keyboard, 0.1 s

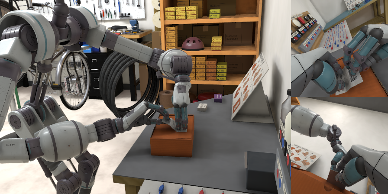R 49 475 1102, 92 39 9, 40 -92 -4, 0, tips 21 48 153, 30 68 155, 6 69 154. L 113 494 1085, 0 100 -2, 2 2 100, 20, tips 21 -37 153, 30 -77 154, 6 -77 154. Base. Camera 591, -2 32 95, 100 6 0

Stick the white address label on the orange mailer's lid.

R> d1 r1 z15 thumb 0 -5 0 index 0 4 0 middle 0 5 0 L> x9 thumb 0 2 1 middle 0 -1 1
